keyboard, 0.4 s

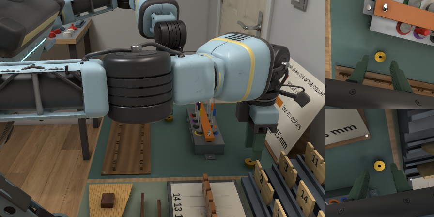R 205 414 632, 0 100 0, 4 0 -100, 44. L 17 416 853, -1 100 0, 4 0 -100, 44. Base. Camera 1303, 0 44 90, 100 0 0

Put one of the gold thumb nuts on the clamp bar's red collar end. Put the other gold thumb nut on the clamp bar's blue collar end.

R> a2 f26 w1 x10 L> f26 x10
